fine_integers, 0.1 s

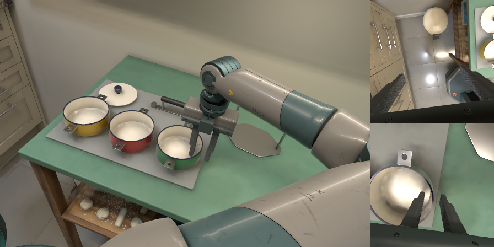R 558 -282 41, 0 0 -100, 0 -100 0, 36. L 587 403 330, 0 0 -100, 0 -100 0, 128. Base. Camera 82 -320 584, 72 15 -68, 31 -94 13
55793,-28159,4099,-31399,-12,36,3559,58683,40333,32997,31399,4,-41,12800,0,0,0

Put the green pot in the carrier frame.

55760,-28173,3726,-31398,-13,-2,3559,58671,40361,32980,31403,5,-24,12800,-7,-9,5
